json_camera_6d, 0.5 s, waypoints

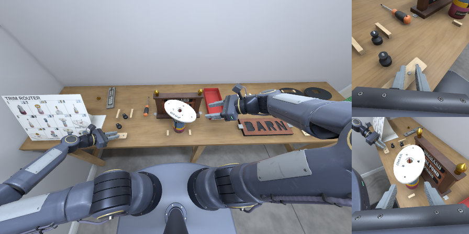R 162 -30 559, -73 10 68, 37 -77 51, 60. L -379 112 743, 56 -8 82, 68 61 -41, 21. Base. Head -3 56. Camera 729, 0 -55 -83
{"right": {"position": [0.162, -0.030, 0.559], "rotation": [-0.575, -0.628, -0.525, 0.375, -0.772, 0.514], "gripper": 0.060}, "left": {"position": [-0.379, 0.112, 0.743], "rotation": [0.474, -0.786, -0.397, 0.676, 0.614, -0.407], "gripper": 0.021}, "base": [0.000, 0.000, 0.000], "head": [-0.056, 0.983]}

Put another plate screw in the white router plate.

{"right": {"position": [0.162, -0.030, 0.558], "rotation": [-0.575, -0.629, -0.524, 0.375, -0.771, 0.514], "gripper": 0.060}, "left": {"position": [-0.375, 0.117, 0.760], "rotation": [0.474, -0.785, -0.399, 0.675, 0.614, -0.408], "gripper": 0.000}, "base": [0.000, 0.000, 0.000], "head": [-0.056, 0.982]}
